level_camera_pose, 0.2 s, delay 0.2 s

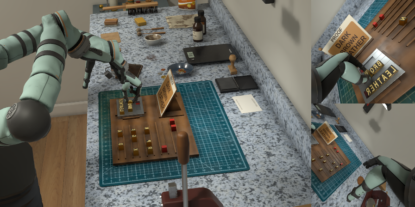R -181 626 1248, 0 100 0, 96 0 27, 81, tips 13 -10 103, 18 89 104, 3 90 105. L -149 903 1644, -22 98 -2, -97 -22 -10, 4, tips 13 -27 104, 13 -50 105, 5 -38 53. Base. Camera 952, -3 49 87, 100 6 0
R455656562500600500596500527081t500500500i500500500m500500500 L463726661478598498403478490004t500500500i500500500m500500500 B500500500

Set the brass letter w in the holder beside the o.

L462727660493600500401493489000t501488496i502512496
